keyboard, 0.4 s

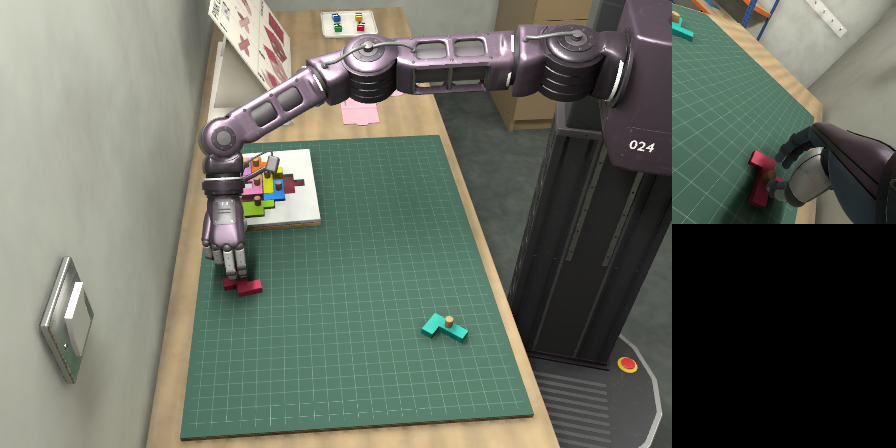R -161 734 721, 0 100 0, 6 0 -100, 22, tips 13 22 104, 20 57 105, 5 57 105, -8 34 55, -18 33 50. Base. Camera 788, 0 67 74, 100 1 0

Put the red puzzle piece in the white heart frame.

> f17 s1 x10 thumb 0 5 0 index 0 -5 0 middle 0 -6 0
